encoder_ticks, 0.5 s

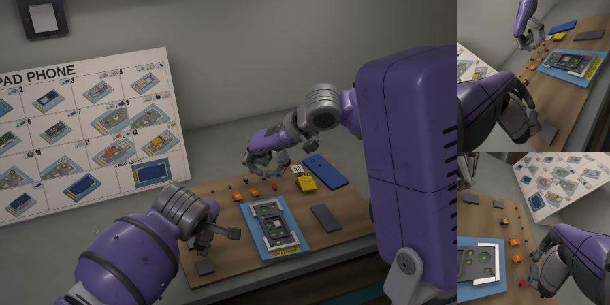R joints 139 31 -92 94 88 -59 20, 594 -5 42, -1 -1 -100, 69 72 -1, 0, tips 17 36 106, 19 56 108, 7 44 71, -10 40 63. L joints 148 73 -96 131 87 -63 28, 465 183 44, 0 0 -100, -83 55 0, 0, tips 18 -37 106, 19 -58 108, 7 -44 74, -10 -40 66. Torso joints 235. Base. Camera -103 397 761, 71 -32 -63, -41 -91 0
3631,2406,1003,3119,3052,1379,2272,0,17,36,106,19,56,108,7,44,71,-10,40,63,3731,2876,958,3540,3033,1330,2369,0,18,-37,106,19,-58,108,7,-44,74,-10,-40,66,235,0,0,2048

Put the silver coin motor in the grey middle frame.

3580,2373,1068,3173,3205,1339,1958,0,17,38,105,18,55,107,7,44,71,-10,40,63,3725,2876,954,3541,3026,1336,2370,0,18,-37,106,19,-58,108,7,-44,73,-10,-40,66,239,0,0,2048
